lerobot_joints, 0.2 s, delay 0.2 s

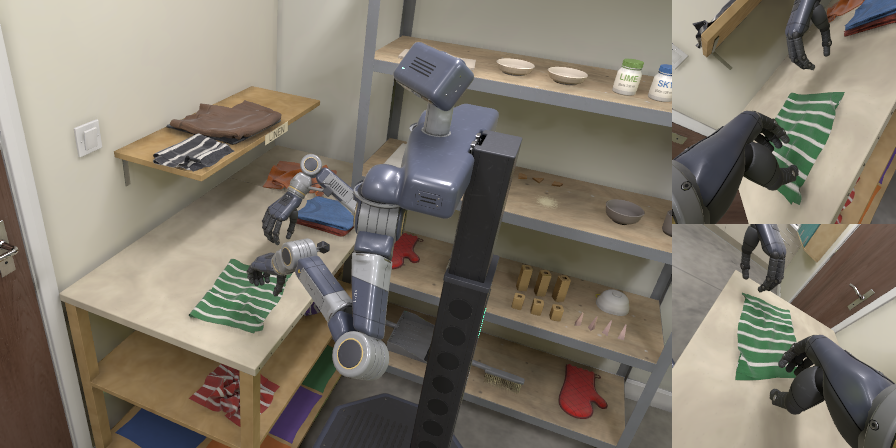R joints -13 23 14 96 34 -101 -59, 459 -68 908, 3 7 -100, 32 94 8, 36, tips 15 21 124, 21 72 125, 4 72 126, -13 73 121, -28 75 109. L joints 100 44 -117 129 34 -56 7, 376 161 906, 13 -7 -99, -87 48 -14, 36, tips 15 -21 124, 21 -72 125, 4 -72 125, -13 -73 121, -27 -75 109. Torso joints 610. Base. Camera -207 1261 1837, 30 -81 -50, -92 -39 7
{"right_j1.pos": -13.1, "right_j2.pos": 22.8, "right_j3.pos": 13.6, "right_j4.pos": 96.4, "right_j5.pos": 34.3, "right_j6.pos": -100.7, "right_j7.pos": -59.4, "right_grip.pos": 37, "right_thumb_x.pos": 15.1, "right_thumb_y.pos": 21.4, "right_thumb_z.pos": 124.3, "right_index_x.pos": 20.9, "right_index_y.pos": 72.1, "right_index_z.pos": 125.5, "right_middle_x.pos": 3.8, "right_middle_y.pos": 72.4, "right_middle_z.pos": 125.5, "right_ring_x.pos": -12.6, "right_ring_y.pos": 73.0, "right_ring_z.pos": 121.4, "right_little_x.pos": -27.7, "right_little_y.pos": 75.3, "right_little_z.pos": 108.9, "left_j1.pos": 99.8, "left_j2.pos": 44.2, "left_j3.pos": -117.4, "left_j4.pos": 128.5, "left_j5.pos": 33.8, "left_j6.pos": -56.2, "left_j7.pos": 7.1, "left_grip.pos": 38, "left_thumb_x.pos": 15.3, "left_thumb_y.pos": -21.0, "left_thumb_z.pos": 124.4, "left_index_x.pos": 21.0, "left_index_y.pos": -72.1, "left_index_z.pos": 125.2, "left_middle_x.pos": 4.1, "left_middle_y.pos": -72.1, "left_middle_z.pos": 125.1, "left_ring_x.pos": -12.8, "left_ring_y.pos": -72.7, "left_ring_z.pos": 121.4, "left_little_x.pos": -27.5, "left_little_y.pos": -75.0, "left_little_z.pos": 108.9, "t1.pos": 609.7, "forward.pos": 0.0, "left.pos": 0.0, "turn_left.pos": 0.0}

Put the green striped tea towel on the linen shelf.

{"right_j1.pos": -12.9, "right_j2.pos": 25.2, "right_j3.pos": 12.9, "right_j4.pos": 91.1, "right_j5.pos": 34.4, "right_j6.pos": -99.7, "right_j7.pos": -62.4, "right_grip.pos": 41, "right_thumb_x.pos": 15.1, "right_thumb_y.pos": 19.4, "right_thumb_z.pos": 124.3, "right_index_x.pos": 21.0, "right_index_y.pos": 74.1, "right_index_z.pos": 125.5, "right_middle_x.pos": 3.8, "right_middle_y.pos": 74.5, "right_middle_z.pos": 125.5, "right_ring_x.pos": -12.6, "right_ring_y.pos": 75.0, "right_ring_z.pos": 121.4, "right_little_x.pos": -27.7, "right_little_y.pos": 77.3, "right_little_z.pos": 108.9, "left_j1.pos": 94.6, "left_j2.pos": 40.5, "left_j3.pos": -119.3, "left_j4.pos": 129.0, "left_j5.pos": 21.8, "left_j6.pos": -60.7, "left_j7.pos": 19.3, "left_grip.pos": 48, "left_thumb_x.pos": 15.3, "left_thumb_y.pos": -16.0, "left_thumb_z.pos": 124.4, "left_index_x.pos": 21.0, "left_index_y.pos": -77.1, "left_index_z.pos": 125.2, "left_middle_x.pos": 4.1, "left_middle_y.pos": -77.1, "left_middle_z.pos": 125.1, "left_ring_x.pos": -12.8, "left_ring_y.pos": -77.7, "left_ring_z.pos": 121.4, "left_little_x.pos": -27.5, "left_little_y.pos": -80.0, "left_little_z.pos": 108.9, "t1.pos": 609.9, "forward.pos": -0.1, "left.pos": 0.0, "turn_left.pos": 0.0}
